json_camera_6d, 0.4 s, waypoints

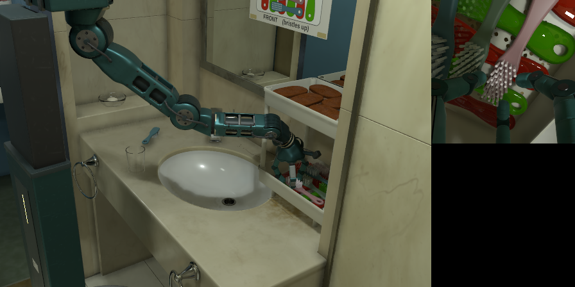R 255 125 1548, 11 87 48, -86 33 -39, 43, tips 0 -34 151, 24 14 151, -25 14 151. Base. Camera 855, 3 -90 -43
{"arm": {"position": [0.255, 0.125, 1.548], "rotation": [0.494, 0.373, -0.785, -0.862, 0.326, -0.388], "gripper": 0.043, "thumb": [0.000, -0.034, 0.151], "index": [0.024, 0.014, 0.151], "middle": [-0.025, 0.014, 0.151]}, "base": [0.000, 0.000, 0.000]}

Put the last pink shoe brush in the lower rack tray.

{"arm": {"position": [0.254, 0.118, 1.541], "rotation": [0.493, 0.402, -0.772, -0.861, 0.352, -0.367], "gripper": 0.044, "thumb": [0.000, -0.034, 0.152], "index": [0.025, 0.014, 0.151], "middle": [-0.025, 0.014, 0.152]}, "base": [0.000, 0.000, 0.001]}
